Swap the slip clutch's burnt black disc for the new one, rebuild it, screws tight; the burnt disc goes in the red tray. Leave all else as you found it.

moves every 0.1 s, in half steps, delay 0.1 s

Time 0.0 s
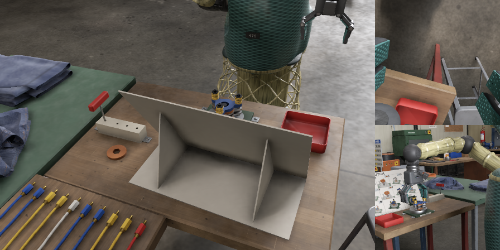C538 R605614499500600499592500461112e489554530

hold
R487500497500504500500
R466500490500508500500
R440500485500514500500
R420502480500520500500
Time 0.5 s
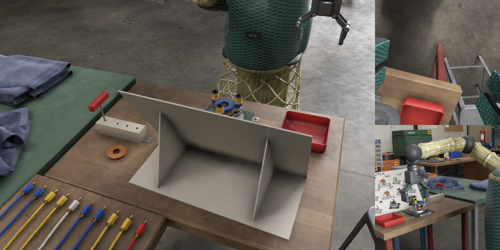C538 R595615497500600499589499454112e483554533

R406502476500524500500
R401502473500526500500
R400504473500526500500
R400502473501526502500
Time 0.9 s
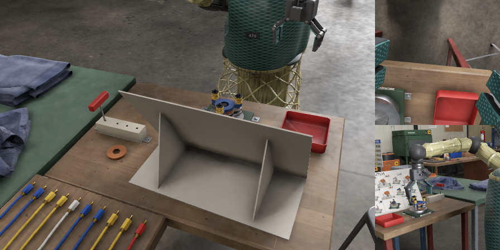C538 R576615492501600499580499440112e466555540

R400502473501526502500
R400502473500526500500
R400502473500526500500
R400502473501526502500
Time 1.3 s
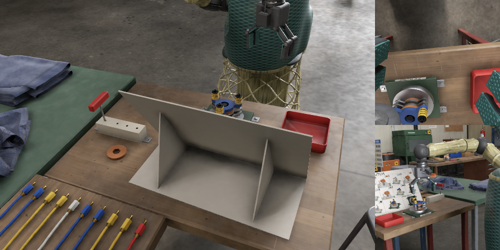C538 R553616486501600499566499425112e451558549

R401502473501526502500
R400502473499526502500
R398502474498526501500
R400502473500526500500
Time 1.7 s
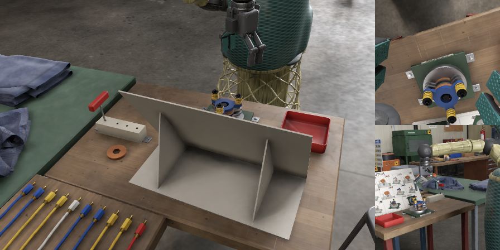C538 R531616480501600499549499413112e440560559

R401502473501526502500
R401504473501526502500
R401502473501526502500
R400502473499526502500
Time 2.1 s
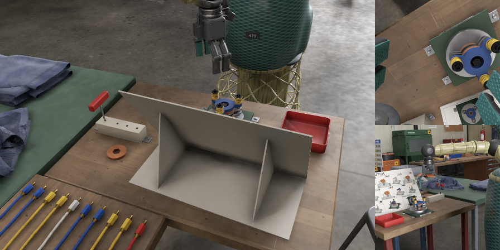C538 R506617473500600500528500404112e432563566

R401502473498526501500
R400502475500526500500
R400502473501526502500e477518521
R401504473499526502500
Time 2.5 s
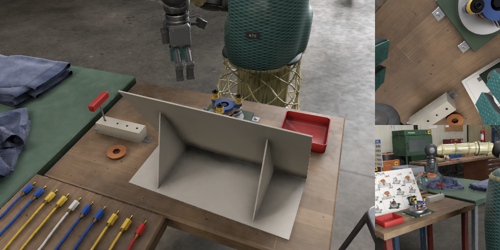C538 R486618468501600500511500401112e426566572

R401504473499526502500
R400502473501526502500
R401502473500526500500
R401504473498526501500
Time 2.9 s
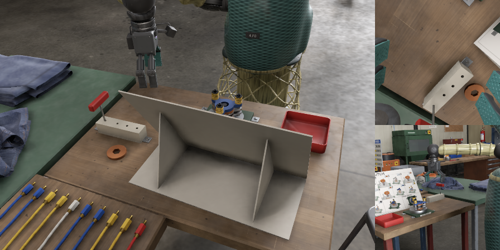C538 R464618462501600500491500400112e423569575

R400502473499526502500
R400502473499526502500
R405502472499524502500
R410502475499522502500
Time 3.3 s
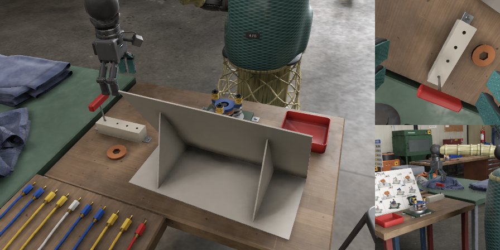C538 R439619456501600499470499405112e422571575

R426502479501520502500
R448500485501514502500
R471500491499508502500
R491498496
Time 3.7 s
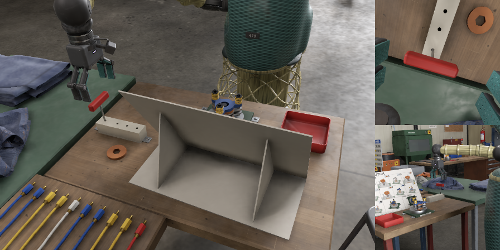C538 R428620453500600499461500408112e422573573

hold
hold
hold
hold
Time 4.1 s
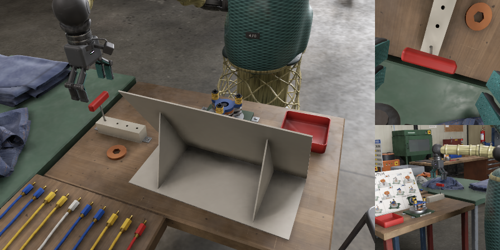C538 R429619453500600499461499408112e423573573

hold
R504498499
hold
hold
R501502502500500500490
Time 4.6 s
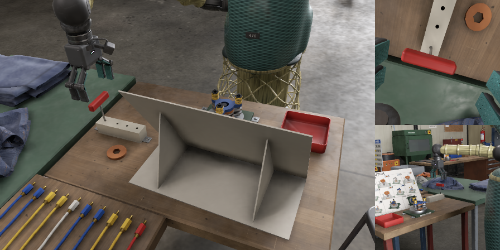C538 R429619453500600499461499408112e423572573

R500520508501502498500
R497540513503502495500
R497552513
R499552511501502498500
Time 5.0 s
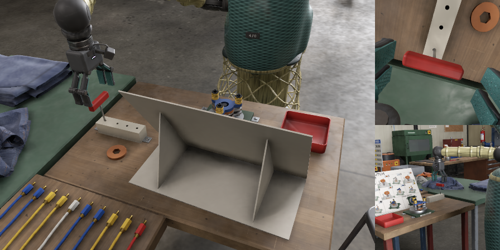C538 R428627455502600500460501408102e420576574

R502548508
R502540501
R502520499
hold
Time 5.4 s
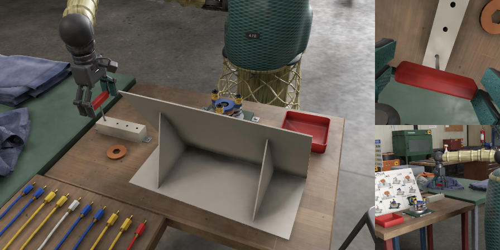C538 R428635456502600501459502409102e419579575

R502498501
R500500500500500500460
R500500500500500500460
R502500499500500500460
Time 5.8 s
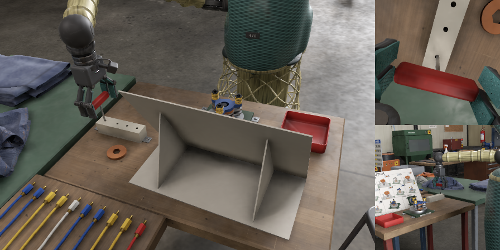C538 R428635456503600501459502409083e419579575

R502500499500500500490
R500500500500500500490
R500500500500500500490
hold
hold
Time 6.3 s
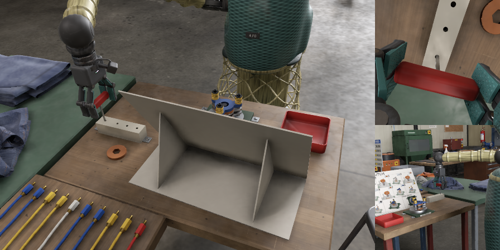C538 R428635456503600501459502409083e419579575

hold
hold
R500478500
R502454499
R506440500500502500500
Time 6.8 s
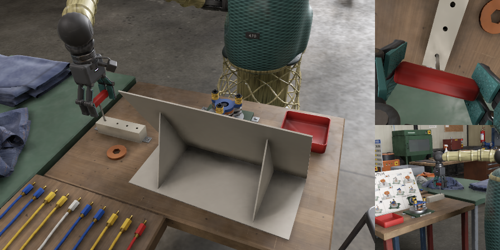C538 R428631456503600501459502409083e419577575

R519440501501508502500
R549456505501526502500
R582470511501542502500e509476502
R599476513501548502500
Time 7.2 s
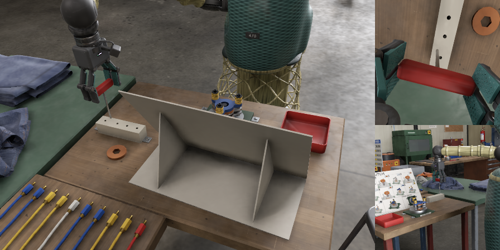C538 R441620458501600500439501421084e421571575

R605476513502552499500
R607476512502554499500
R603478513500552500500
R603476513500552500500
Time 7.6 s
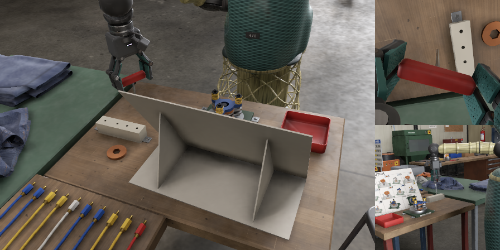C538 R461616460501600500415501447083e426563574

R603476513500554500500
R607476512500554500500
R607476512500552500500
R603478513500552500500
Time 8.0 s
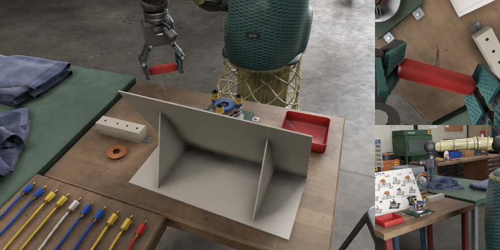C538 R484611463500600499401500485083e434553572

R603476511500554500500
R603476511500552500500
R598478511500550500500
R582482511500542500500
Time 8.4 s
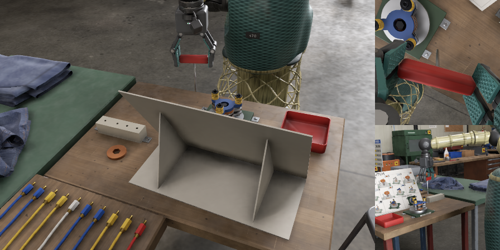C538 R509606466499600499404499529083e446542568

R560490508500532500500
R535504505499520498500
R517516502
hold
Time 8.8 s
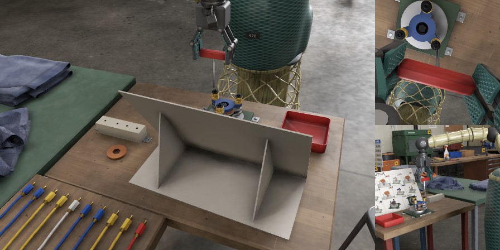C538 R516607467500600499408500540083e451539567

hold
hold
R500500500
hold
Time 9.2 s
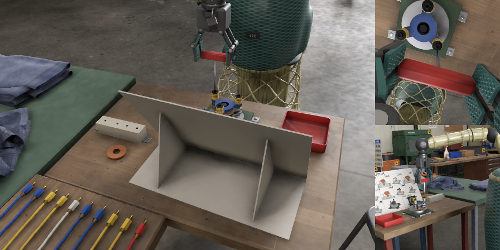C538 R516607466500600499408500540083e451539566

hold
hold
R500500500
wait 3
R503500495500498500500
R503500489500496500500
R501498489500496500500
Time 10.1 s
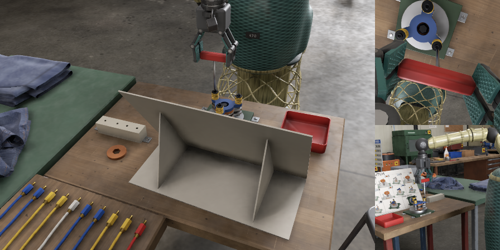C538 R516608466500600500408500539084e451540565

R500496494
hold
R502500499
R502504501
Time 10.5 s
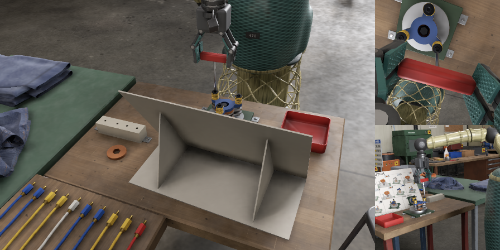C538 R516607465500600500407500538084e452540565

hold
R500504500
R500504500
R500502500498496501500
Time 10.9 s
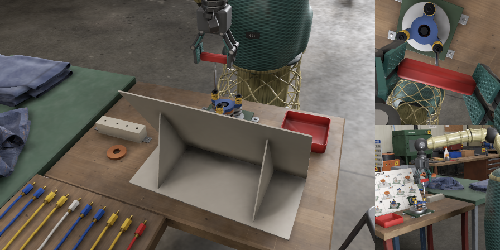C538 R516608465500600500407500538083e451540565

R500500500498490501500
R500500500500478500500
R501500498500468500500
R501500498500462500500
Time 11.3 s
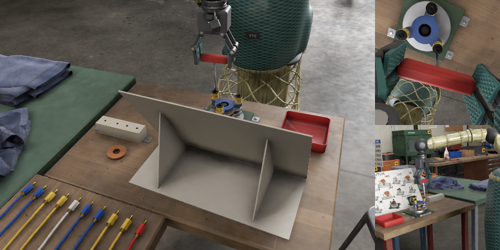C538 R516608465500600500403500526084e450542564

R500498500498464501500
R500500500498478501500
R500500500
hold
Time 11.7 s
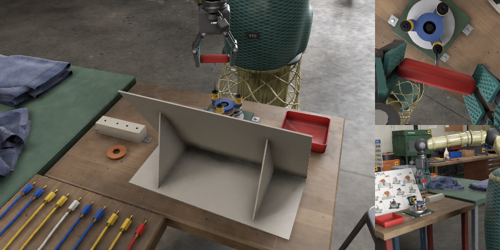C538 R516608465500600499400500505084e449544564

hold
hold
R502498499499510498500
R502498499499520498500e500500500
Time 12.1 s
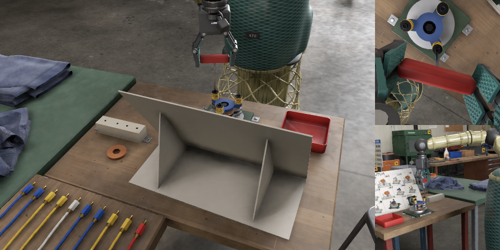C538 R516608465500600499400500507084e449543564

R502492499498516501500
R500488500498508501500
R501488502500512500500
R501492504500522500500
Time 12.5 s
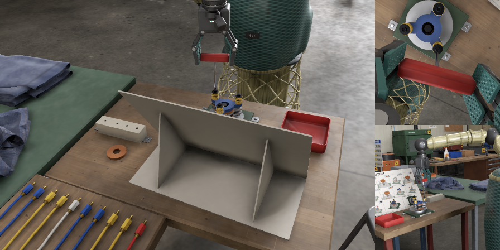C538 R516607465500600499402500517084e449542565

R501494504500528500500
R501494504500528500500
R501496504500518500500
hold
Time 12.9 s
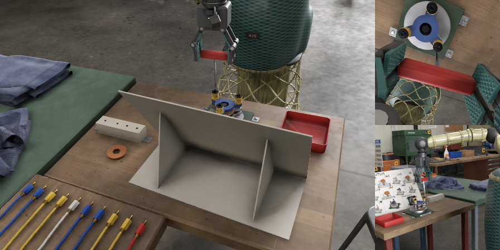C538 R516605466500600499407500536084e451539566

hold
hold
R498500494500502500500
R497502488
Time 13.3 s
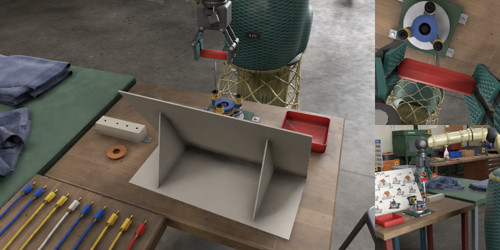C538 R516606465500600499408500538084e451540566

R496502485500502500500
R496502486500504500500
R498502494
R502502499
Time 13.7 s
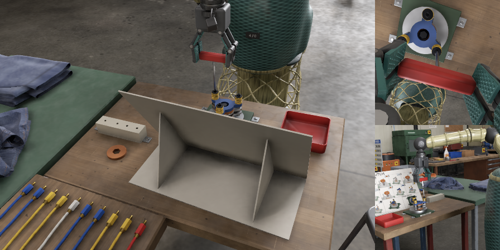C538 R515606463500600499408500540084e452540564

R502502501
R501502502
R501502502
R501504502
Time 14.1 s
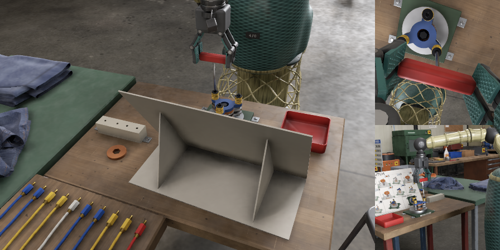C538 R515607463500600499408500540084e451540564

R502506499
R502506499
R500502500500496500500
R500500500500490500500
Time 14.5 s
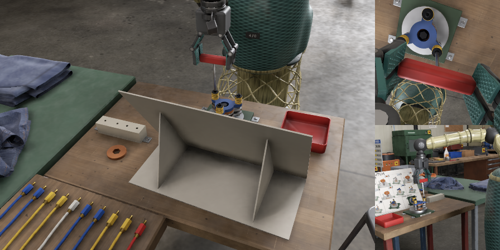C538 R515608463500600499408500539084e451541564

R502500499500478500500
R504500499500466500500
R504500501500462500500
R502500501500460500500
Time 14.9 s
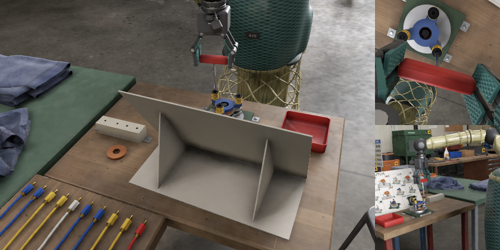C538 R516608463500600499402500519084e450543563

R502500499500474500500
hold
hold
R502500499500472500500
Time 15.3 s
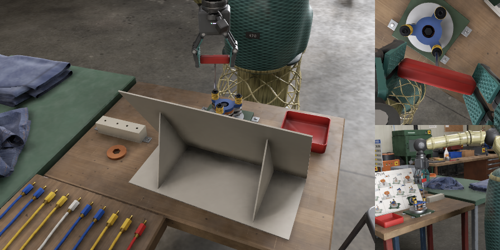C538 R516608463500600499400500507084e449544563

R504500499500446500500
R504500501502420499500
R507500502502398499500
R505500505500390500500
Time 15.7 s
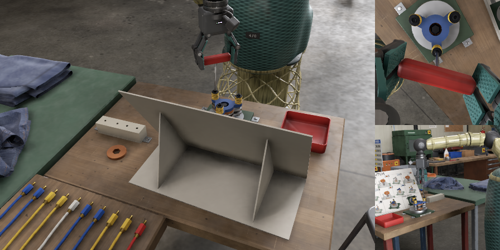C538 R517608464499600499411499454084e446550560

R505500505499390498500
R504500505501394498500
R504500505502396499500
R504500507500396500500
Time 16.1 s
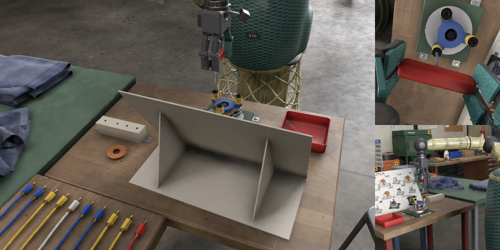C538 R517608465500600499473499404084e442558558

R502500508500396500500
R500500506502396499500e482542488
R500500506502396499500
R497500505502396499500
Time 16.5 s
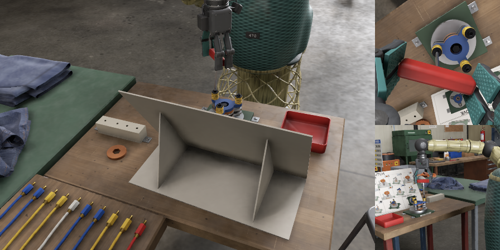C538 R517608466499600499550499413084e439566556

R497500505502394499500
R497500503502424499500
R501500502500468500500
R502500501500492500500
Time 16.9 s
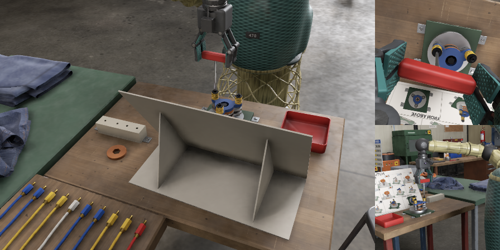C538 R516608467500600499588500452084e437570555

hold
hold
R501500502501506498500
R501500502501516498500
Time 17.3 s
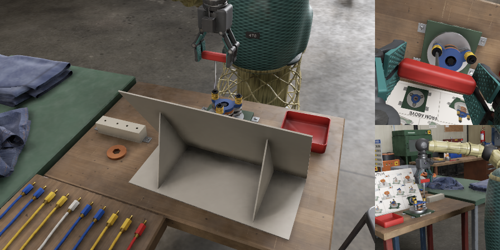C538 R516608467500600499587500451084e437570555

R500498500500516500500
R502494499
R502484499500508500500
R504474499500516500500
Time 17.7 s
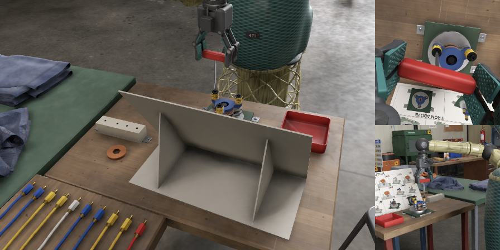C538 R516606467500600499582499443083e438569555

R507476496500538500500
R512488492500564500500
R516498489500582500500
R518498489500594500500e522474496
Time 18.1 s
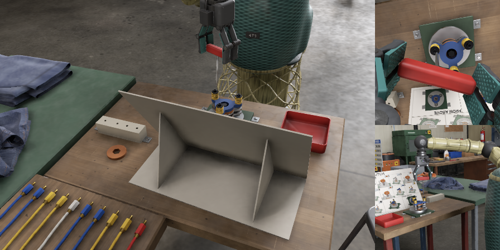C538 R519603465500600499550499414083e441563555

R522498490500602500500
R520498488500602500500
R520496488498602501500
R520496488498602501500
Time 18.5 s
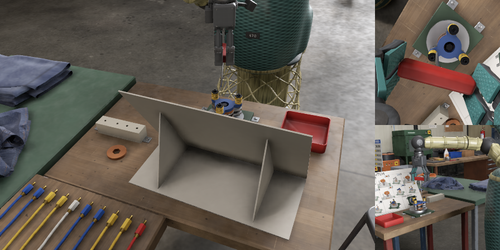C538 R523603463500600500474499403083e447555555

R520498488499602498500
R520498488499600498500
R520498488498602501500
R520498490498602501500
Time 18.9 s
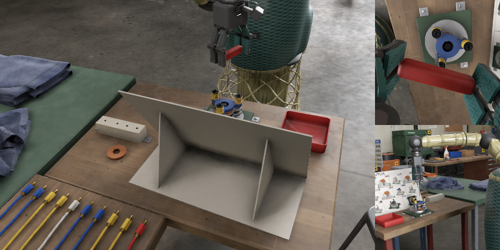C538 R527603460500600499413500450083e455547555

R520496490500600500500
R518498489500598500500
R516500489500584500500
R512500492498566501500
